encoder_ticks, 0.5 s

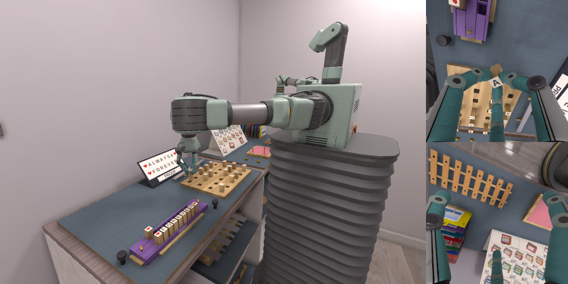R joints 114 64 -108 49 -127 123 31, 471 -642 279, 0 0 -100, 0 100 0, 142, tips 0 -82 147, 71 41 147, -71 41 147. L joints 96 63 -103 111 -121 99 67, 444 350 144, 0 1 -100, 65 76 1, 16, tips 0 13 146, 15 -9 146, -14 -8 146. Torso joints 381. Base. Camera -131 872 492, 62 -73 -28, -77 -64 -2
3340,2780,822,2601,598,3447,2396,142,0,-82,147,71,41,147,-71,41,147,3143,2768,880,3309,671,3178,2806,16,0,13,146,15,-9,146,-14,-8,146,381,0,0,2048

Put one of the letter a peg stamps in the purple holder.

3336,2781,825,2603,599,3443,2400,142,0,-82,147,71,41,147,-71,41,147,3233,2912,773,3281,677,3165,2015,1,0,9,144,8,-5,143,-7,-5,143,383,0,0,2048
